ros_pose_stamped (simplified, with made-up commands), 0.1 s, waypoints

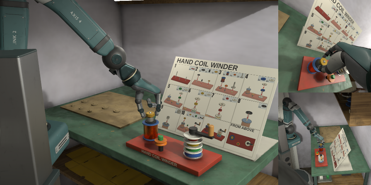R 236 -356 116, 2 1 -100, 38 -92 0, 17, tips 14 27 124, 17 74 126, 6 45 69. Base. Camera -766 -463 495, 95 13 -29, 13 -99 -4
pose: {position: {x: 0.2358, y: -0.3556, z: 0.1162}, orientation: {x: -0.981, y: -0.196, z: -0.009, w: 0.003}}
gripper: {position: 0.0175}
thumb: {thumb_x: 0.0144, thumb_y: 0.0271, thumb_z: 0.1244}
index: {index_x: 0.0171, index_y: 0.0745, index_z: 0.1257}
middle: {middle_x: 0.0062, middle_y: 0.0447, middle_z: 0.0690}
base: {forward: 0.0000, left: 0.0000, turn_left: 0.000}

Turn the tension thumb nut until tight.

pose: {position: {x: 0.2348, y: -0.3554, z: 0.1162}, orientation: {x: -0.981, y: -0.194, z: -0.006, w: 0.002}}
gripper: {position: 0.0136}
thumb: {thumb_x: 0.0020, thumb_y: 0.0315, thumb_z: 0.1244}
index: {index_x: 0.0285, index_y: 0.0712, index_z: 0.1257}
middle: {middle_x: 0.0061, middle_y: 0.0447, middle_z: 0.0687}
base: {forward: 0.0001, left: 0.0000, turn_left: 0.000}
